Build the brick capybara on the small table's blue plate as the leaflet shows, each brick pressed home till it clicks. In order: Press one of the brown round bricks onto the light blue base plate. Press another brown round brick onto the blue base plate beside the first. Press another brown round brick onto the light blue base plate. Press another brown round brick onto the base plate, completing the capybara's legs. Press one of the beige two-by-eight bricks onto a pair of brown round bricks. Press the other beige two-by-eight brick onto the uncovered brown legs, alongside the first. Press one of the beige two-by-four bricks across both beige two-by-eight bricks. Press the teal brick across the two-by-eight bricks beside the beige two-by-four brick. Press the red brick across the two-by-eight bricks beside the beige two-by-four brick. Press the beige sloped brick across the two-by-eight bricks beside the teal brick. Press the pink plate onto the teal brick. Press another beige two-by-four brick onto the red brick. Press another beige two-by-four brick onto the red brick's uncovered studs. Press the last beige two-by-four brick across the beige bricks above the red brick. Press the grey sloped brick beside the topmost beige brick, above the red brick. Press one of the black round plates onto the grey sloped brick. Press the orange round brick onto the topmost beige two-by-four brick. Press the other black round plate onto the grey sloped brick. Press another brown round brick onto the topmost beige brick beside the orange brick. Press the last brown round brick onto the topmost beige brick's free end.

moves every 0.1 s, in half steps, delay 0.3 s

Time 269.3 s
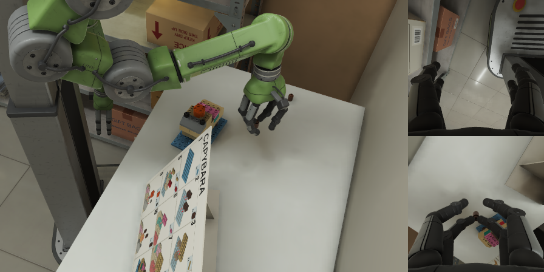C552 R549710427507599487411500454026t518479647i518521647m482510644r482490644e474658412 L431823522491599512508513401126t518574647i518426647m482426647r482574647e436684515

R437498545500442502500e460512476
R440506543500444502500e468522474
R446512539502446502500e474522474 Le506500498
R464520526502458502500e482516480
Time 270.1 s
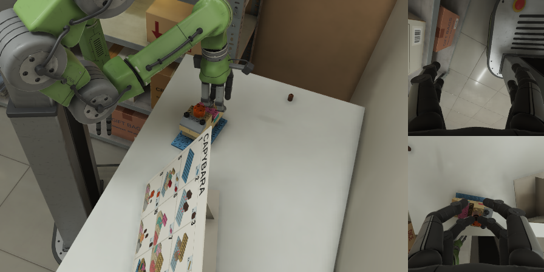C552 R525712445513599495472499404026t518479647i518521647m482510644r482490644e456663403 L431823522491599512508513401126t518574647i518426647m482426647r482574647e436684515

hold
R500508498
R502516498502502500500
R502518500
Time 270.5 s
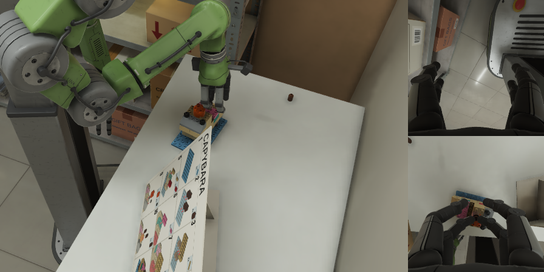C552 R524713445514599497476500403026t518479647i518521647m482510644r482490644e455665402 L431823522491599512508513401126t518574647i518426647m482426647r482574647e436684515

R500518500
R498516500
R498512500
R498510500
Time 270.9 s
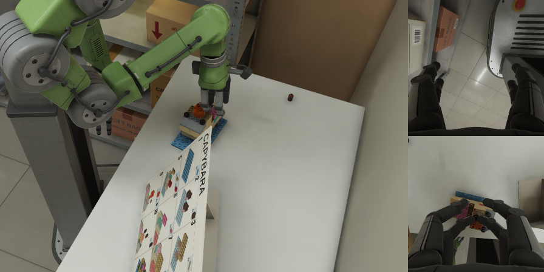C552 R525716445513599497475501403026t518479647i518521647m482510644r482490644e455666402 L431823522491599512508513401126t518574647i518426647m482426647r482574647e436684515

R500508500
R500506500
R500508498
R500514496
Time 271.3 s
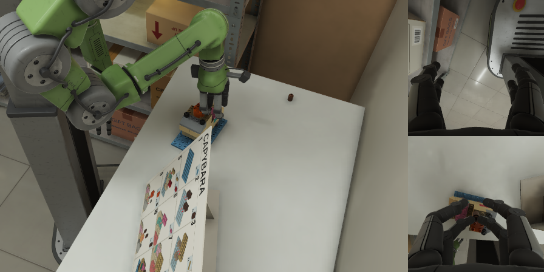C552 R524719445514599497475501403026t518479647i518521647m482510644r482490644e455667401 L431823522491599512508513401126t518574647i518426647m482426647r482574647e436684515

R498520496
R500516496
hold
R498512498
